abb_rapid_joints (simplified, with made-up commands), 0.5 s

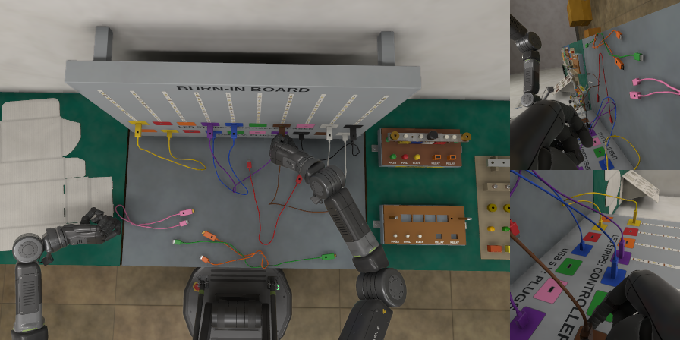R joints 49 34 -48 80 75 -41 -91, 638 -146 186, 80 2 -60, -6 100 -4, 5, tips 16 32 124, 16 59 126, 7 45 63, -10 43 55, -22 42 51. L joints -3 53 9 95 112 -76 -141, 410 356 163, 73 -34 -59, 42 91 0, 16, tips 17 -25 106, 17 -69 108, 6 -43 74, -10 -40 66, -21 -39 60. Torso joints 382. Base. Camera 402 -62 1275, 13 -1 -99, 1 -100 1
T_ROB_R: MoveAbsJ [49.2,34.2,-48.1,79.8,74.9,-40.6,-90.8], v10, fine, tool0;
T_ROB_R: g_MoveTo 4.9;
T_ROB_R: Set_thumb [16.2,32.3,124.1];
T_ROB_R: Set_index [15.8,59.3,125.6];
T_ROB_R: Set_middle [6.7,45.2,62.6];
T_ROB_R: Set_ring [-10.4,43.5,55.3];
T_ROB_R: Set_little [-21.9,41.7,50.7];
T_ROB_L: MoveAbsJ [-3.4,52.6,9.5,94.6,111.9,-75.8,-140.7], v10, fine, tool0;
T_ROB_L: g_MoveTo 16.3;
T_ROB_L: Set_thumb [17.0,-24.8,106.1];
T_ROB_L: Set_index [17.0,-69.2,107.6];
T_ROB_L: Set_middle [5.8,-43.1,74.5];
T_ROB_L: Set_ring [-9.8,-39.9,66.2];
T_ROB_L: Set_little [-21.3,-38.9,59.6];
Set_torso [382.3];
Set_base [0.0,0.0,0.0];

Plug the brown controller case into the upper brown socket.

T_ROB_R: MoveAbsJ [49.1,33.0,-46.6,76.2,80.1,-39.9,-96.5], v30, fine, tool0;
T_ROB_R: g_MoveTo 0.0;
T_ROB_R: Set_thumb [18.1,64.2,109.6];
T_ROB_R: Set_index [21.6,27.7,109.0];
T_ROB_R: Set_middle [6.6,45.3,62.8];
T_ROB_R: Set_ring [-10.6,43.8,54.8];
T_ROB_R: Set_little [-21.2,41.0,50.8];
T_ROB_L: MoveAbsJ [-3.3,52.6,9.4,94.5,111.8,-75.9,-140.7], v10, fine, tool0;
T_ROB_L: Set_thumb [17.1,-24.6,105.9];
T_ROB_L: Set_index [16.7,-68.8,107.4];
T_ROB_L: Set_middle [5.8,-43.1,74.6];
T_ROB_L: Set_ring [-9.9,-39.9,66.3];
T_ROB_L: Set_little [-21.0,-38.9,60.1];
Set_base [0.1,0.0,0.0];
